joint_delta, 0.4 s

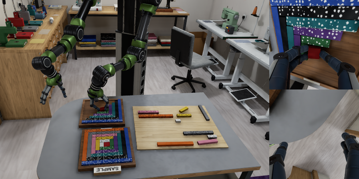R joints -9 45 40 14 -110 22, 685 -99 97, 20 2 -98, 96 -22 19, 126, tips 0 -75 146, 12 74 147, -12 74 147. L joints -7 16 79 19 -80 129, 565 154 41, -15 23 -96, 51 -81 -28, 25, tips 0 21 145, 12 -21 146, -12 -21 147. Torso joints 732. Base. Camera 1437 773 828, -77 -36 -52, -45 89 4

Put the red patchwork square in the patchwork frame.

R500500499500500500500 L503500497501502496485t500492498i500506499m500507498 B500500500
